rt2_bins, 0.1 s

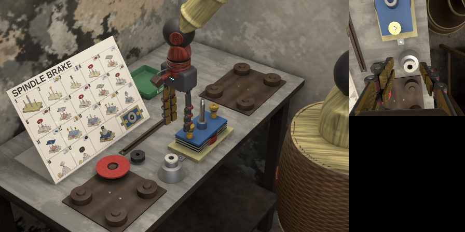R 492 27 173, 1 0 -100, -86 50 0, 50. Base. Camera 223 1225 1072, 19 -79 -58, -97 -22 -1

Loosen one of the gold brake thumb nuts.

0 122 111 131 129 128 112 177 128 128 128
